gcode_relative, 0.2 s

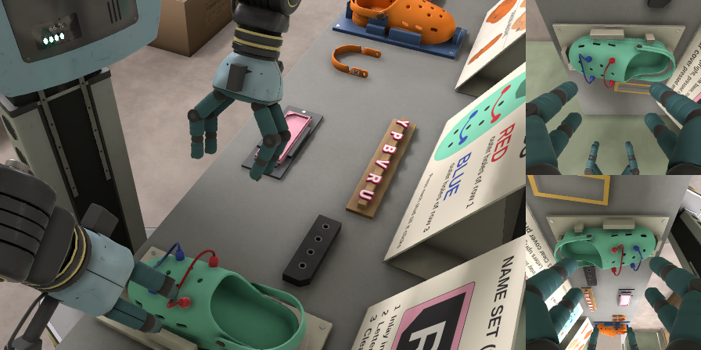R 521 -186 241, -15 38 -91, -93 -37 0, 70, tips 19 -43 131, 19 43 131, -19 43 131, -19 -42 131. L 439 29 246, 17 -44 -88, 93 36 0, 70, tips 18 43 131, 19 -43 131, -19 -43 131, -19 43 131. Base. Camera 853 -295 718, -53 48 -69, 67 74 0

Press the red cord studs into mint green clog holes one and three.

M2
